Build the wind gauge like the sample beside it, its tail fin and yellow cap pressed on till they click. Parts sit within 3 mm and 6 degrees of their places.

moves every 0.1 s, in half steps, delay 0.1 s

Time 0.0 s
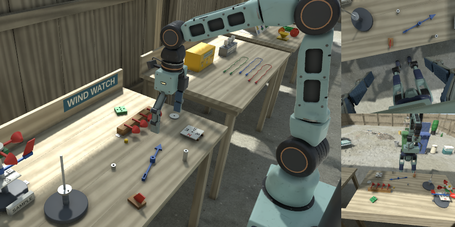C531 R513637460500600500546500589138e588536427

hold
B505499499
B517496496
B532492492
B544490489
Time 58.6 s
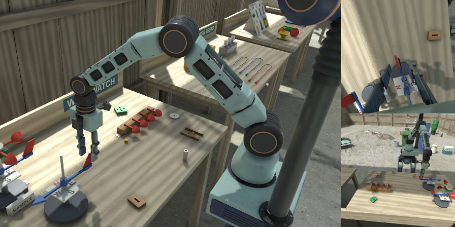C531 R447684474500600501585500448044e515564451

R521452511500496500500
R540468523500494500500
R567482536499488499500
R591494550499482499504
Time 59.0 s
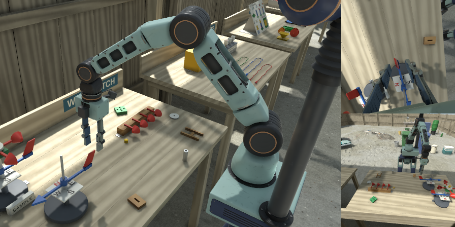C531 R453675477500600501587501451044e521558451

R606504558500476500500
R611512562501472499511
R610518560500470497500
R610524560499468499506
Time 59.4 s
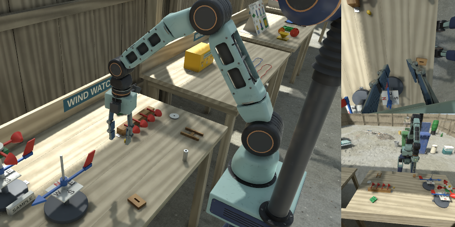C531 R476676490500600501595501469055e534550457

R611528562500466500500
R611530562501466499500e546492542
R610534560500466497500
R607536560500466497500
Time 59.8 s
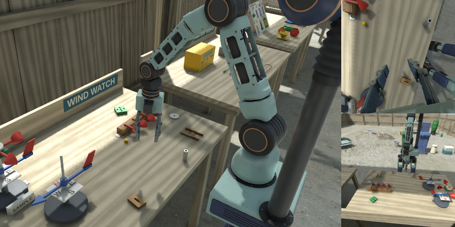C531 R500682504499600501600501494060e545546465

R606540558500468497500
R606544558500470500500
R600548555500474500500
R593552551501476499500
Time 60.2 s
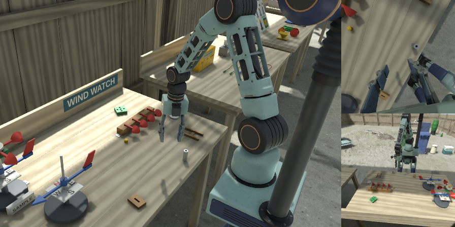C531 R524692517499600500598501518060e553548476

R574552541501482499500
R556550530501488499500
R530538519
R512528508
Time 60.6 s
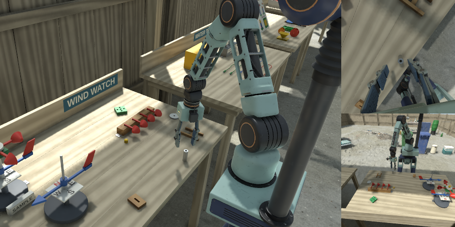C531 R539703525499600500596501529060e559554489

R503514503
hold
R500498500
hold
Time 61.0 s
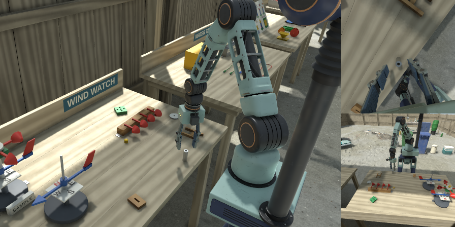C531 R539706526500600500596500529060e558556492

hold
hold
R500510500
R500524500500500500487
R500540500
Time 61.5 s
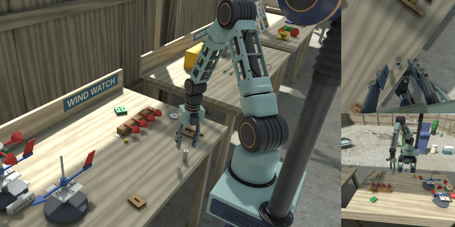C531 R539706525500600500596500529060e558557492

R501548499500500500478
R501546499
R500538500500500500496
R500528500
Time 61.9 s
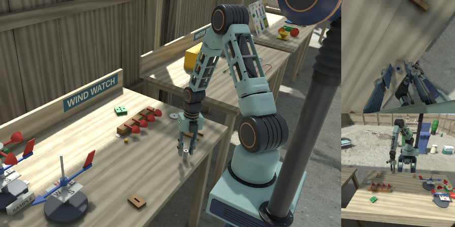C531 R540716525500600500596500529038e555563498

R499516501
R500506500
hold
R500500500500500500473
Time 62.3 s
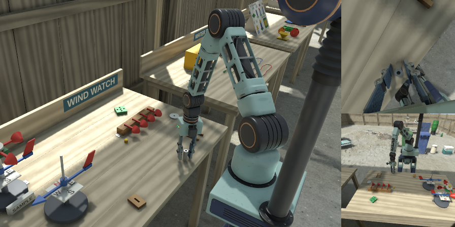C531 R540720525500600500596500529036e553566500

hold
R500500500
hold
hold
